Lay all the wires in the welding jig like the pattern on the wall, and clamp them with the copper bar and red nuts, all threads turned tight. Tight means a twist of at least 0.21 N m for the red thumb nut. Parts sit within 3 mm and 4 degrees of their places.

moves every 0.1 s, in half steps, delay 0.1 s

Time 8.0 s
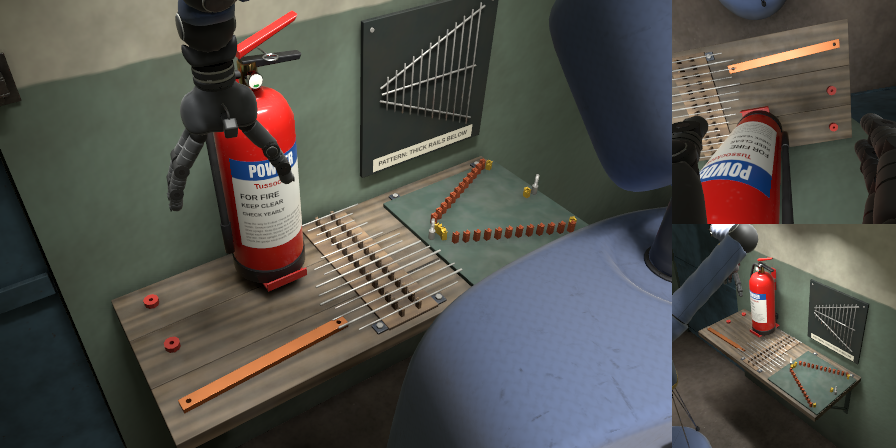C540 R455646453500600500405500470152t500408677i515590678m485590678e563535458

R500498498
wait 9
R499494496
R499484496e496490501
R500470498e496476501
R500458498e498464500
R499448496e498460499
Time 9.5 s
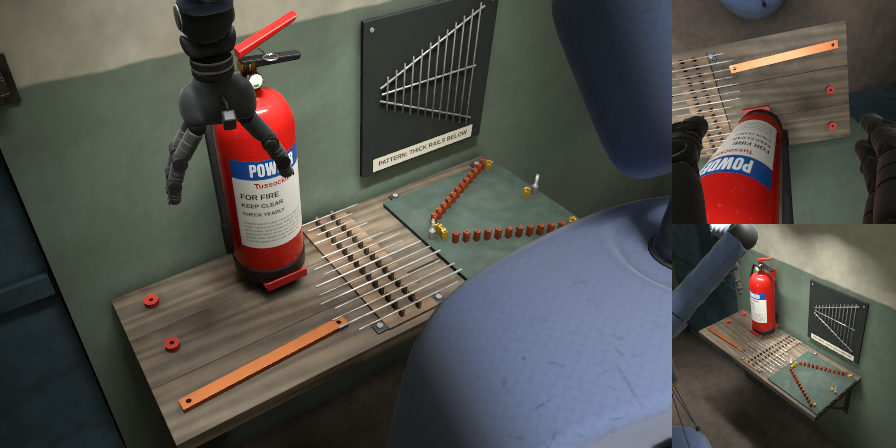C540 R455642453500600500405500470152t500408677i515590678m485590678e563532458

R499450496e498460500
R500452498e498460500
R500460498e497464503
R500456498e496462501
R499458496e496462501
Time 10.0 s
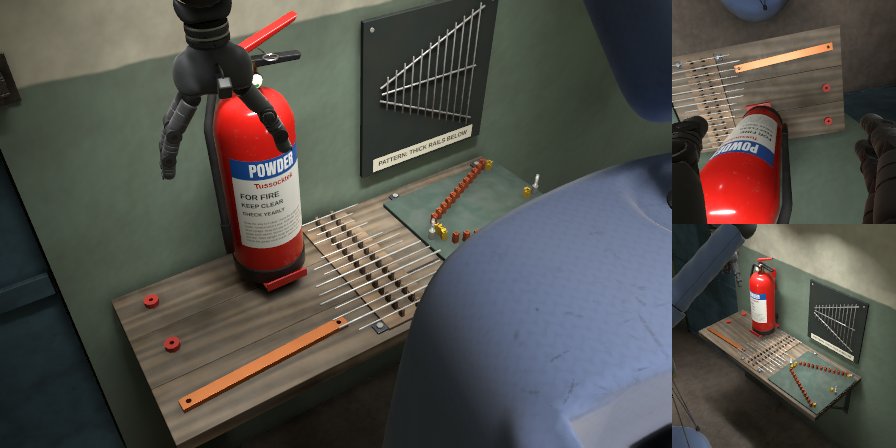C540 R455630453500600500405500470152t500408677i515590678m485590678e563521458

R499456496e498462500
R499458496e497464503
R500456498e497462503
R500456498e497460503
R500454498e498460500
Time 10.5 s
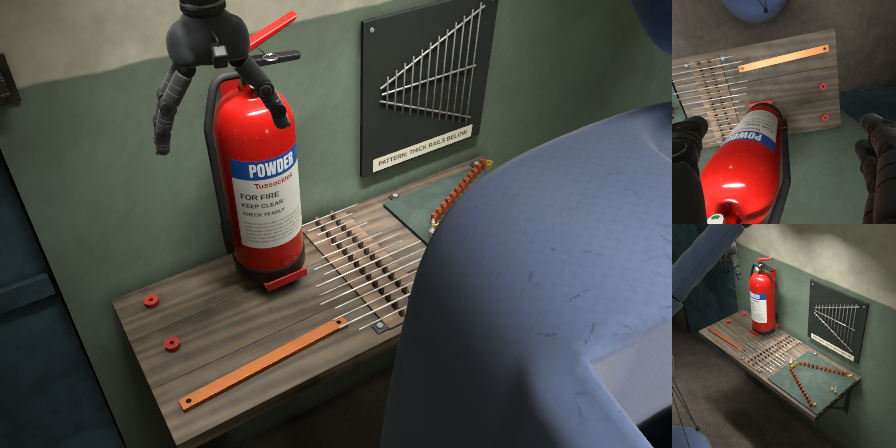C540 R455619453500600500405500470152t500408677i515590678m485590678e563510458

R499458496e497464503
R499464496e497466505
R500474498e495472505
R500486498
hold
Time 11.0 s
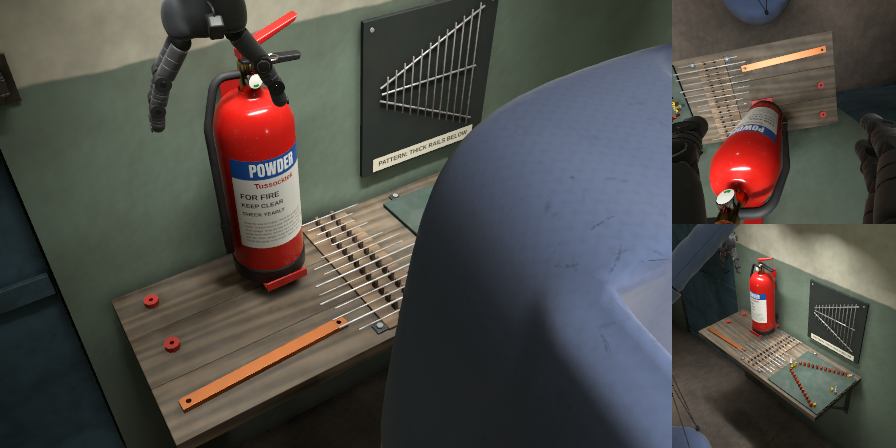C540 R455610453500600500405500470152t500408677i515590678m485590678e563499458

hold
hold
hold
R525510500500504500500t500503500i500497500m500497500
R552522503500508500500t500505500i500495500m500495500
R579532509500512500500
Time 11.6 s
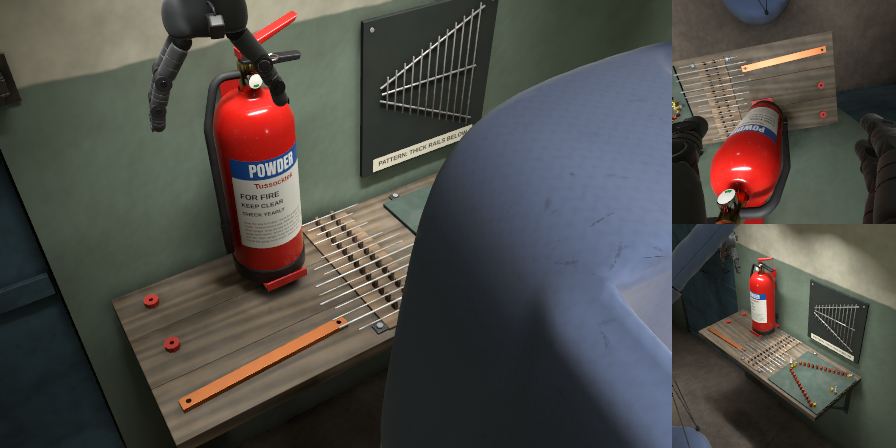C540 R456611453500600500404500471152t500409677i515590678m485590678e564499459

R593536510500514500500t500504500i500496500m500496500e577520543
R601542508500518500500t500504500i500496500m500496500e585522543
R603542507500522500500i500496500m500496500e588526540
R601544508500526498500t500503500i500496500m500496500e586532538
R599542510500528498500t500503500i500496500m500496500e587532536
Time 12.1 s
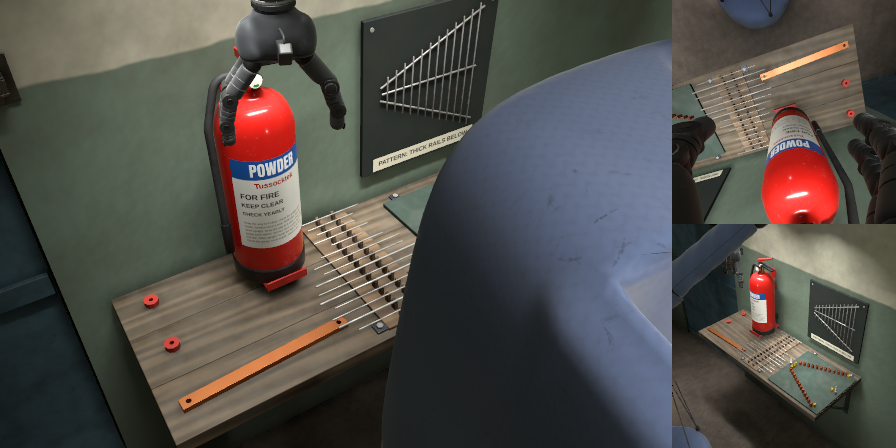C540 R478620456500600500401500483144t500416677i515582679m485582679e585505470

R599544510500528498500i500496500m500496500e589534534
R601544510500530500500t500503499i500497499m500497499e594536528
R603544509500534500500t500503499i500497499m500497499e595536524
R603542509500536498500t500503500i500496500m500496500e594536520
R601542510500536498500t500504500i500495500m500495500e593538516
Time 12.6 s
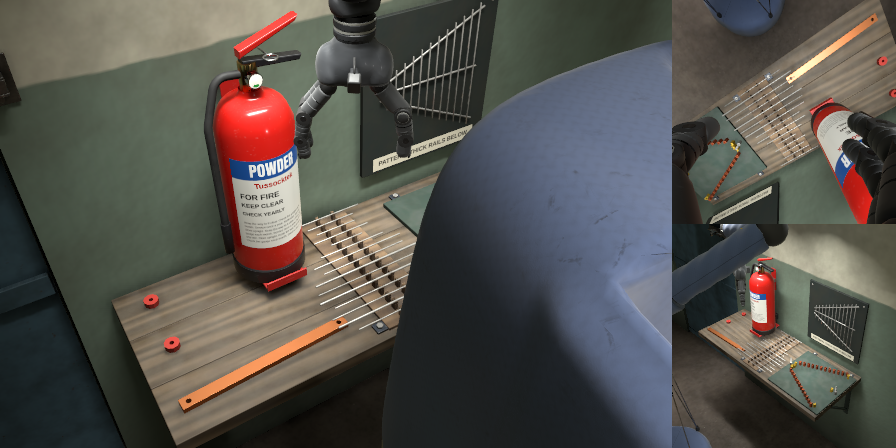C540 R507633460499600500401499513132t500421676i515575678m485575678e610513478

R599544510500536498500t500504500i500495500m500495500e594540512
R601544508500538498500t500504500i500495500m500495500e597540509
R601542508500538498500t500503500i500495500m500495500e600542506
R601542510500538500500t500503500i500495500m500495500e603542499
R601544510500538500500t500503500i500495500m500495500e603540493
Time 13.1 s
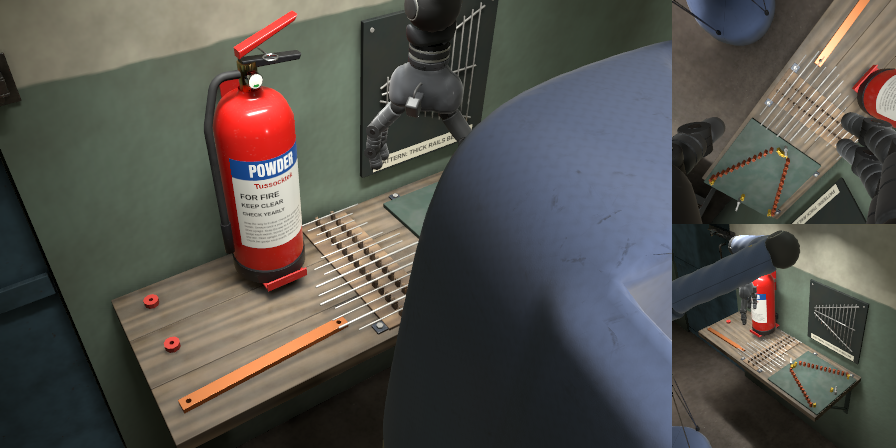C540 R532644463500600500409500542121t500426677i515569678m485569678e635523481

R601542510500540498500t500504500i500495500m500495500
R601542510501540498500t500504500i500495500m500495500
R601544510501538498500t500504500i500495500m500495500
R601544510500538500500t500504500i500495500m500495500e608544471
R601542508500538500500t500504500i500495500m500495500
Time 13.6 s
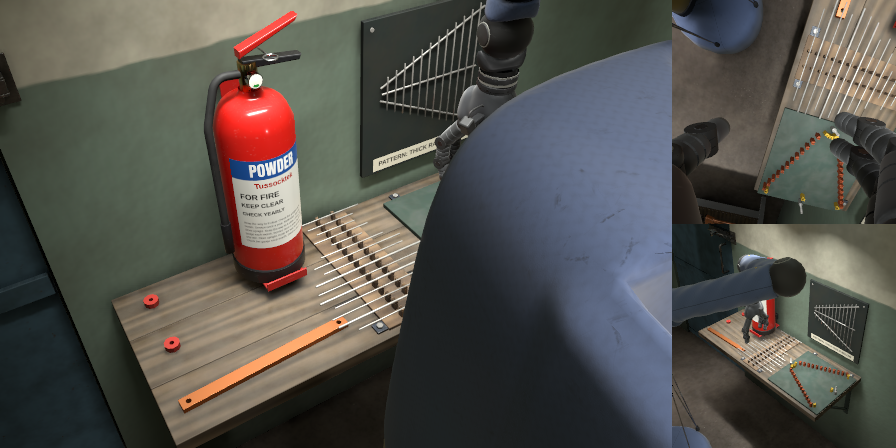C540 R559656466500600500430500571108t500432677i515562678m485562678e662534478

R601542510502540500500t500505500i500495500m500495500
R601544510501540498500t500505500i500495500m500495500e603548458
R601544510500538498500t500505500i500495500m500495500e601544450
R601542510500538498500t500504500i500495500m500495500
R601542510501538498500t500504500i500495500m500495500
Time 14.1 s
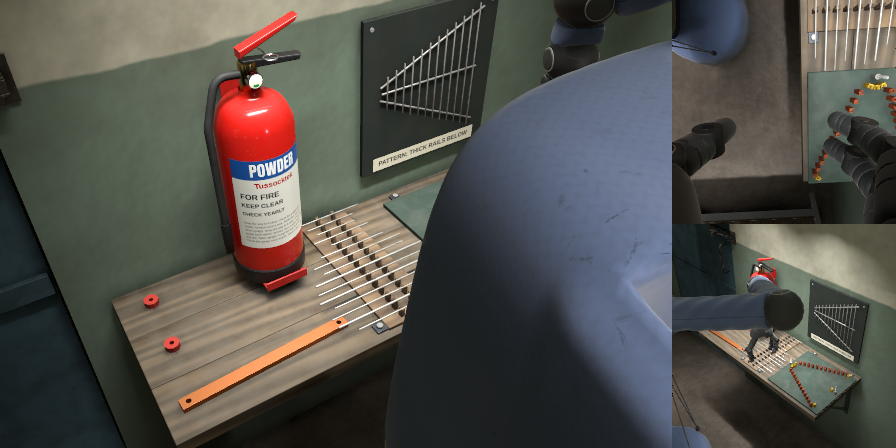C540 R588669470499600500462500592093t500439677i515554678m485554678e689545467

R601542510502536500500t500504500i500495500m500495500e599550432
R601542510500534500500t500504500i500495500m500495500e595546427
R601542510500534500500t500504500i500495498m500495498e586546425
R601544510501534498500t500505500i500495496m500495496e582548424
R601544510501530498500t500505500i500494492m500494492e574548424
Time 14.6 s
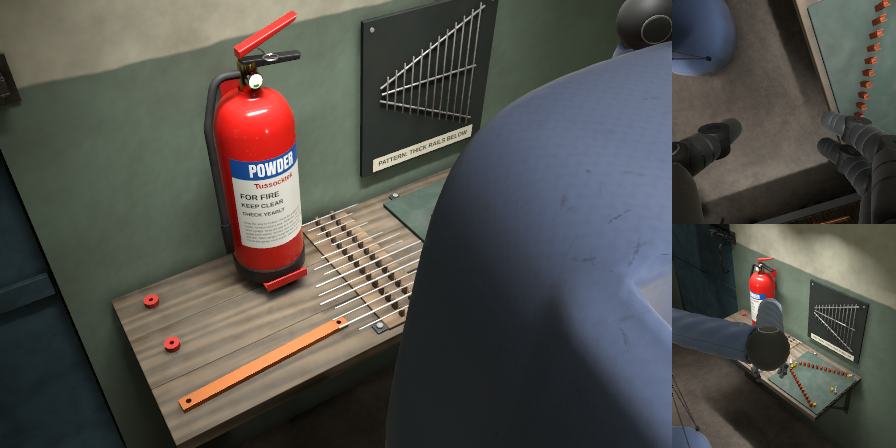C540 R613680472499600500490500600081t500444677i515548678m485548678e713557450

R601542510501528498500t500505500i500495492m500495492e571546421
R599540510502526500500t500505499i500496492m500496492e566540418
R601542510502524500500t500505497i500496493m500496493e558538420
R599540510502520500500t500505495i500496492m500496492e552538421
R595540509501518498500t500505493i500495494m500495494
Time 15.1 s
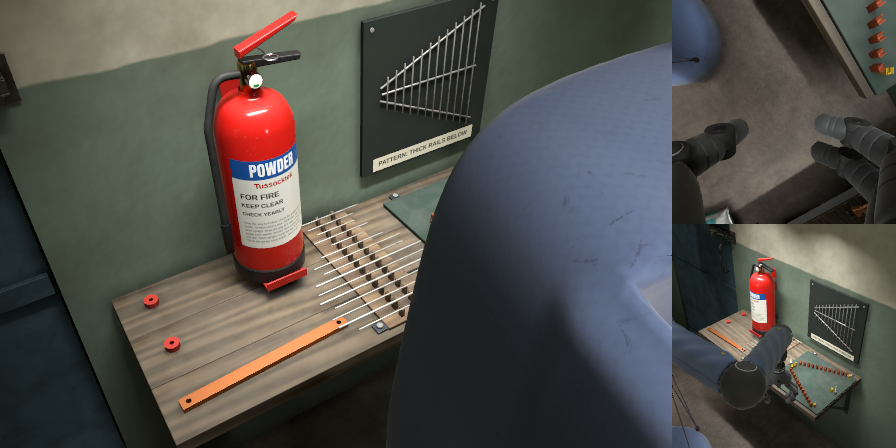C540 R642693476499600500519500598063t500452675i515538666m485538666e731568429

R582536506500514498500t500505493i500496497m500496497
R565524506500510498500t500506491i500495499m500495499
R536512503t500505492i500495500m500495500
R512502499t500504493i500495500m500495500
R498496499502500500500t500503496i500495500m500495500
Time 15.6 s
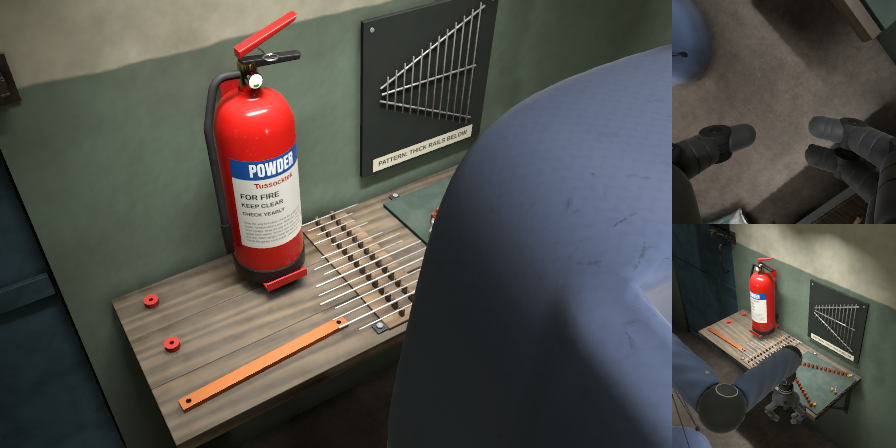C540 R662702478500600499530501596046t500462663i515531660m485531660e739575416

R497496497t500503498i500495500m500495500
Rt500504499i500495500m500495500e503506495
Ri500495500m500495500 B498500505
Rt500503500i500495500m500495500 B495499514
R498496499t500506500i500495500m500495500 B492497525
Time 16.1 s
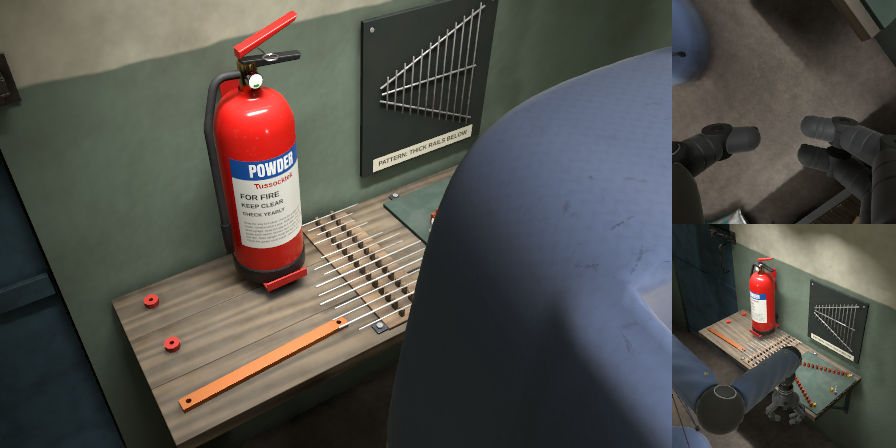C540 R661702478500600500529500596034t500467659i515524660m485524660e739576416

Rt500506500i500495500m500495500 B489495536
Rt500506500i500495500m500495500 B485494547
Rt500505500i500495500m500495500 B482494556
Rt500505500i500495500m500495500 B480493563
Rt500505500 B478492570
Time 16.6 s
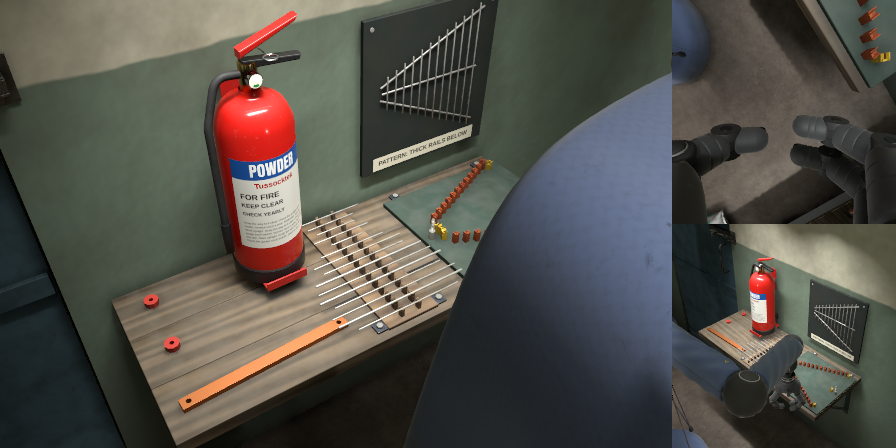C540 R642702485500600500516500599020t500474659i515516660m485516660e728576434

Rt500506500 B476491576
Rt500506500 B474490580
Rt500506500 B473489582
Rt500501499i500499500m500499500 B473489584
Rt500502498i500498499m500498499 B474490583
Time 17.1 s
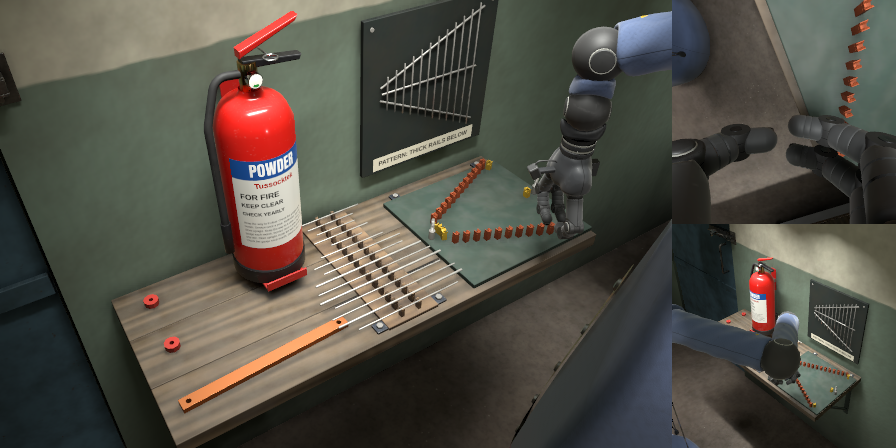C540 R603702490500600500488500599008t500483659i515513660m485513660e699575465

Rt500502500i500499500m500499500 B475490580
Rt500502499i500499499m500499499 B476491575
Rt500502500i500501500m500501500 B478492570
Rt500501500 B480493562
B483493554
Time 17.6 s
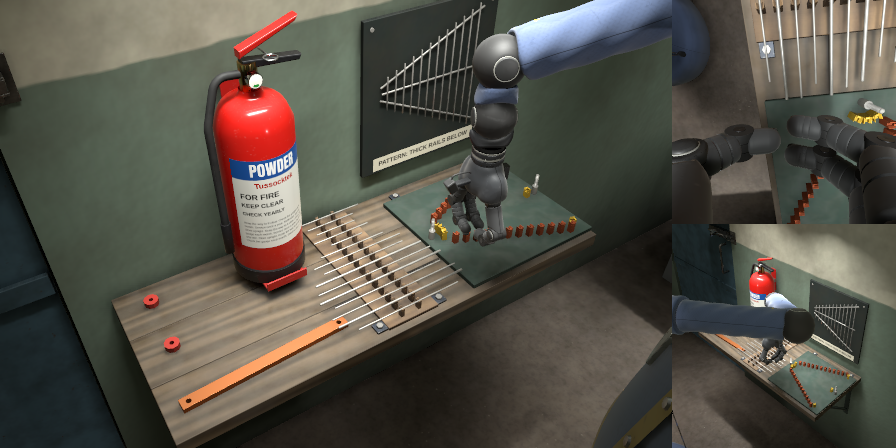C540 R562702484500600500461500592004t500485658i515512660m485512660e662575487

B486494545
B489496535
B492498524
B496499513
hold
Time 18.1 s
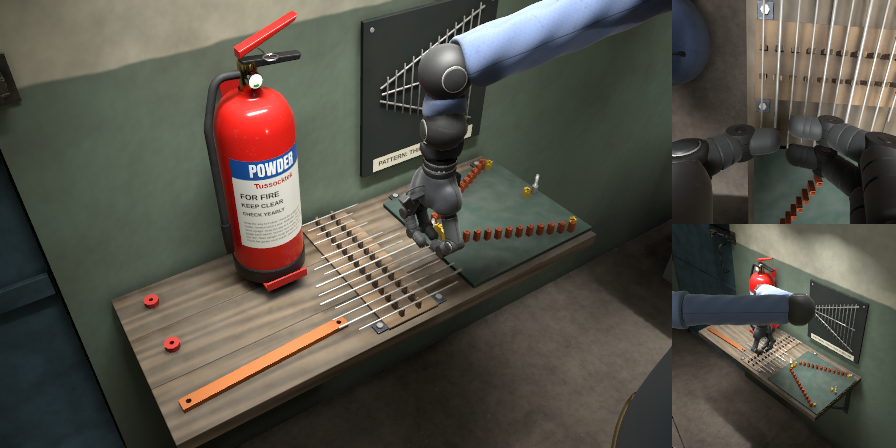C540 R542702477500600500447500585004t500486658i515513660m485513660e640575494

hold
R501500498
R499518494
R494540493500502500500
R491560490
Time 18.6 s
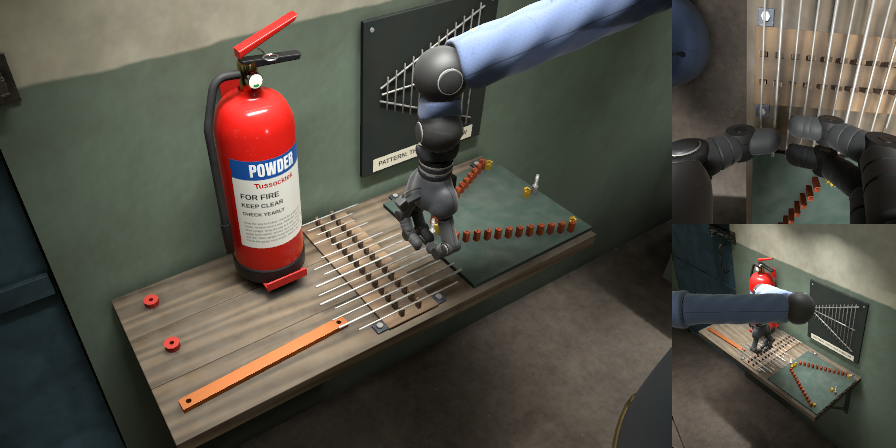C540 R541703476500600500447500585004t500486658i515513660m485513660e638576495

R489566490
R491564490500502502500
R494554491
R499532494
Re506524499
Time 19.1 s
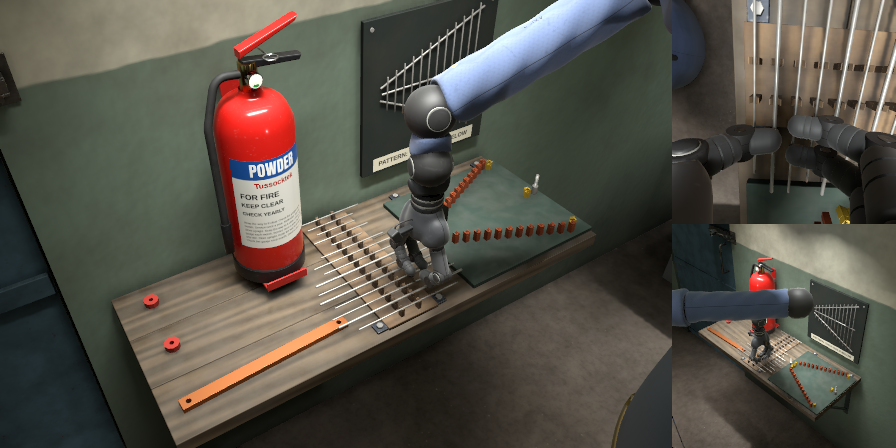C540 R538720474500600500448500586004t500486658i515513660m485513660e628577497

Re512520497
Re510518498
Re506514499
Re506516499
R501498496
R503506489500500498500
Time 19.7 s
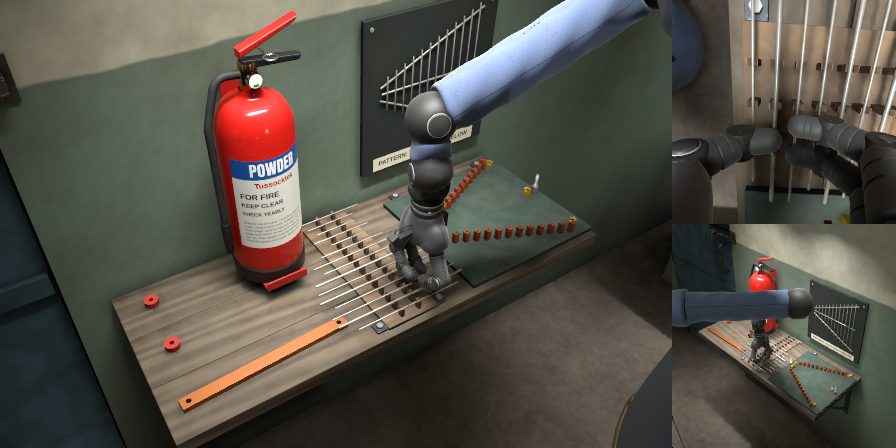C540 R538722474500600500448500586004t500486658i515513660m485513660e628578497

R508514482e496516499
R507516486e500522498
R504512493e504516499
R500506498e502510500
Re502508500
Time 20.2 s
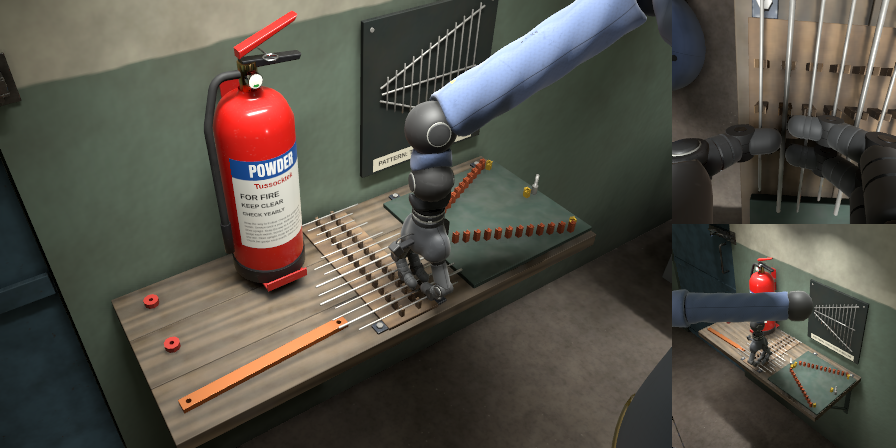C540 R539725472501600500448501586004t500486658i515513660m485513660e627581497

hold
hold
hold
Rt500505500i500496501m500495500
hold
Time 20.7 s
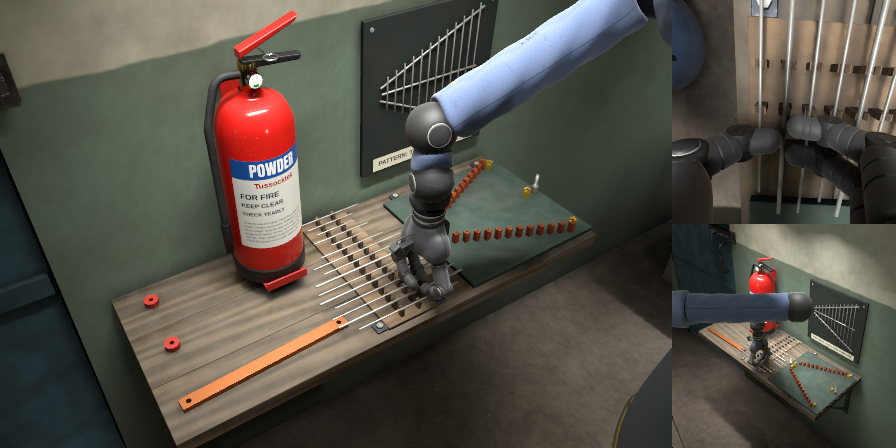C540 R539726472500600500448501586004t500486658i515512659m485513660e627582497

Ri500496501m500495500
Rt500500499i500501500m500500499
Rt500502498i500499499m500499498
Rt500504496i500497498m500497497
hold
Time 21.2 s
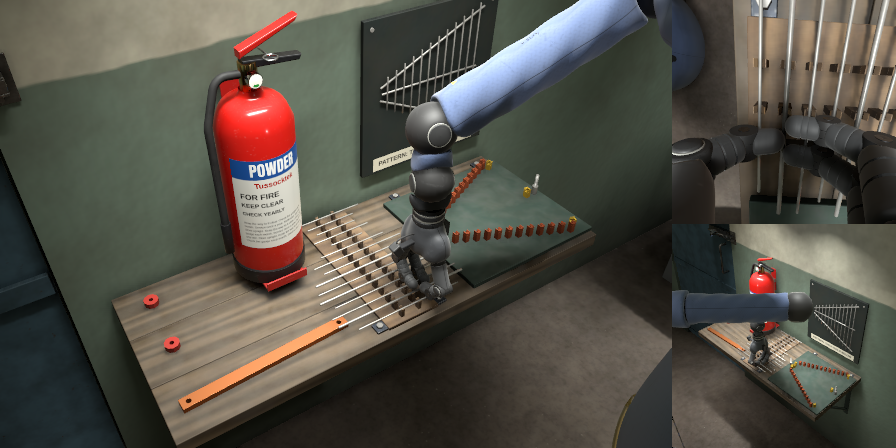C540 R539726472500600499448501586000t500489658i515510659m485510660e627582497

Rt500505497i500496498m500496498
hold
R499496496i500496499
R499490496
R499482496
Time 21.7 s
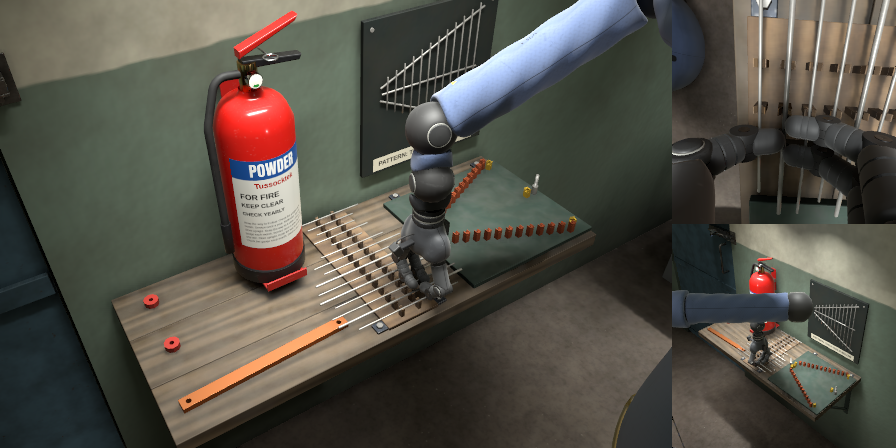C540 R539726472501600499448501586000t500489658i515510659m485510660e627582497

R499474496
R505468511502500500500t500504498i500497498m500497499
R515468535504498501500
R524468564505496505500i500498499
R531468583508494508500
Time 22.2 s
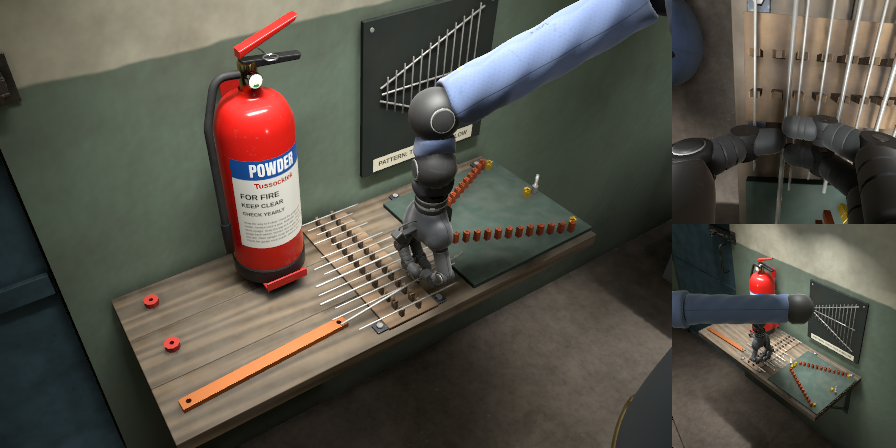C540 R540720475500600501448499585000t500490658i515507658m485510660e632581496

R536470594508494508500t500502499i500501501
R537474600511492510500
R536478602513490511500t500503499i500499500m500496498
R540482603516490513500t500503499i500498499m500497499
R540486603516490513500t500503498i500497499m500497499
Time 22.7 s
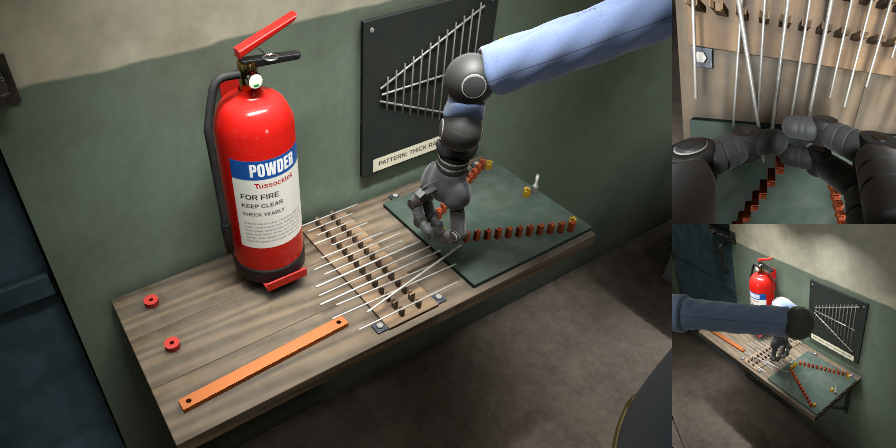C540 R549713503491599509442487580000t500492657i515507659m485507659e653581490

R540488601516488513500t500503498i500497499m500497499
R540492601516488515500t500503498m500497499e562506468
R542498603516488515500e561506470
R544502602516486515500t500500501i500500501m500500501e547506474
R544508602516486513500t500499501i500501501e538508478
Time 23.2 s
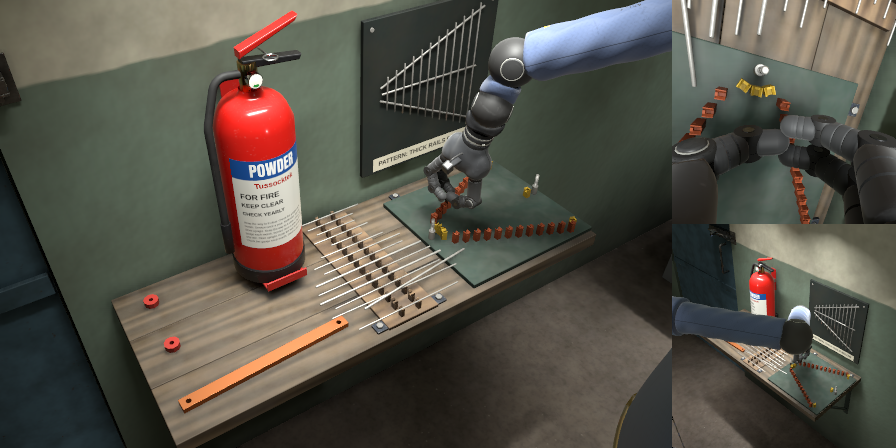C540 R558712528479596519437472572000t500493657i515506658m485506659e671582482

R544512600516486513500t500500501
R545516600516486513500
R547520591514486513500
R545520580513486511500
R542520560510486508500i500499500
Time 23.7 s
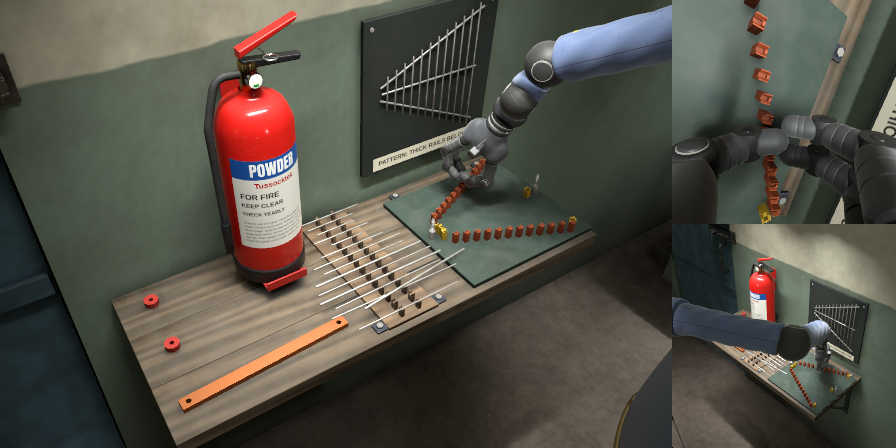C540 R571717557465590526432456558000t500492658i515507660m485506660e678583478

R533516535508486506500e501506498
R524512515505490505500e500506500
hold
R503498497
hold
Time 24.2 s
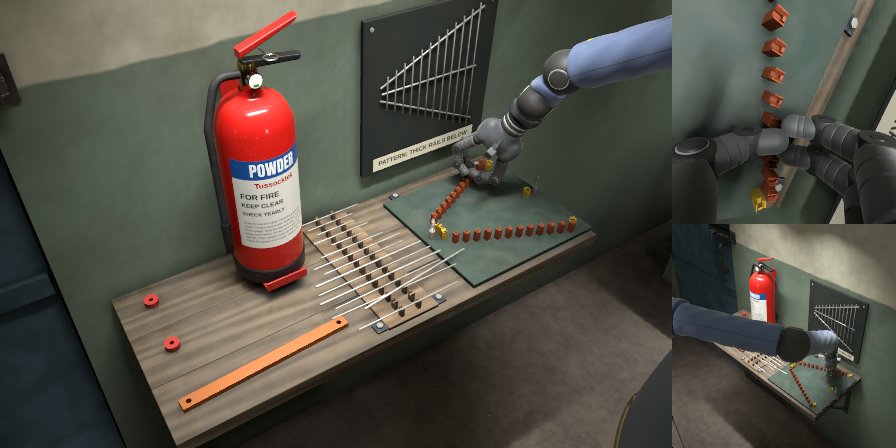C540 R577720564459587527429451550000t500492658i515507660m485506660e679583477

hold
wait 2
R500494494
R500492494
hold
hold
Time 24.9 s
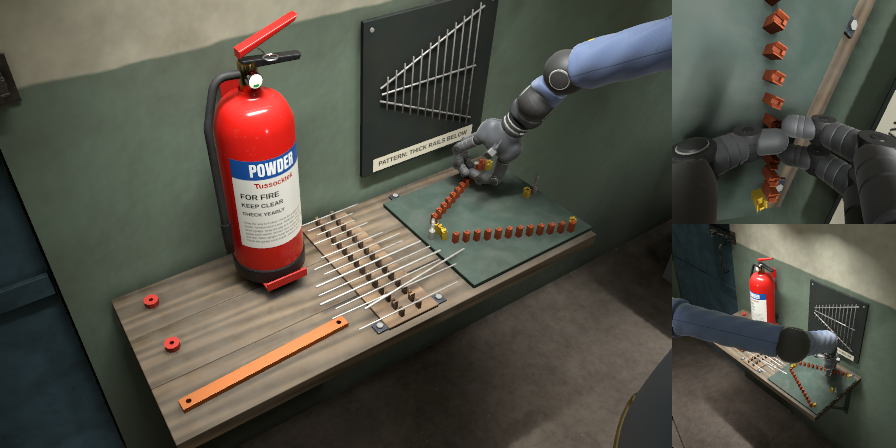C540 R577720564459587527429451550000t500492658i515507660m485506660e680583477

hold
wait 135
R491492480
R480488460500502498500t500499500i500501500m500501500
R469484442497502497500t500496500i500504500m500504500
R460480430495502495500t500494500i500505500m500506500
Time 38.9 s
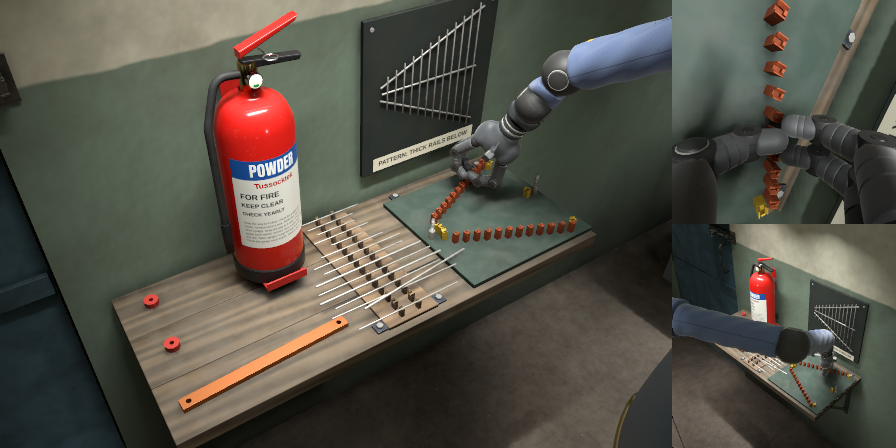C540 R574719559460588527429452551000t500492658i515507660m485507660e680583477

R454480417495504495500i500505500e493506504
R449480410494506493500e489506507
R447480404492506494500e484502510
R445480402492506494500e471496517
R444482401490506492500e464498521
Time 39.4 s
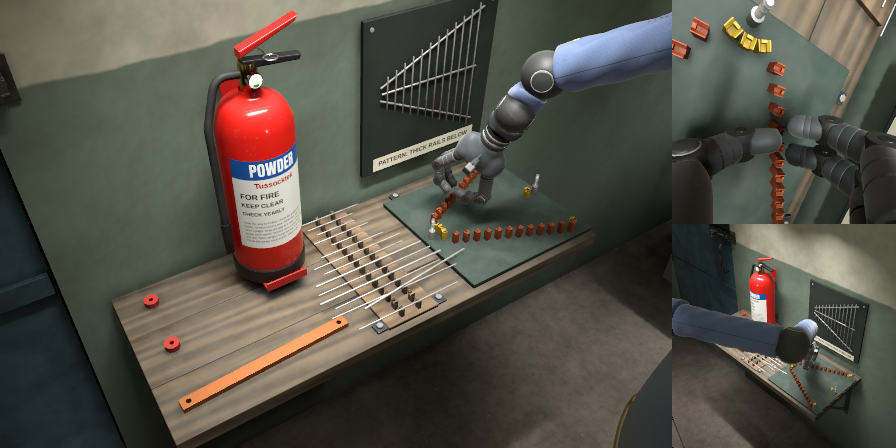C540 R562715536466591524429458557004t500486658i515512660m485512660e680583477

R444486399490506492500
R442486401490506492500
R442490401489506490500
R438494402489508490500
R438498402488508493500
